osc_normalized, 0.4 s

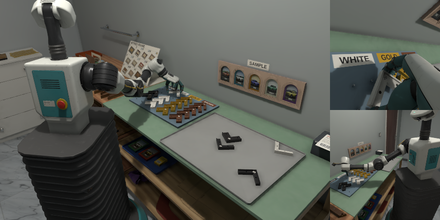R 648 -362 61, 0 -3 -100, 11 -99 3, 69, tips 15 5 125, 24 89 125, 7 89 125, -10 42 56, -22 42 51. Base. Camera -875 -637 754, 86 20 -47, 19 -98 -6

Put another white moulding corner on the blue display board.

[0.035, 0.171, -0.063, 0.000, 0.000, 0.000, -0.13, 0.000, 0.000, 0.000, 0.000, 0.000, 0.000, 0.000, 0.000, 0.000, 0.000, 0.000, 0.000, 0.000, 0.000, 0.000, 0.000, 0.000, 0.000]
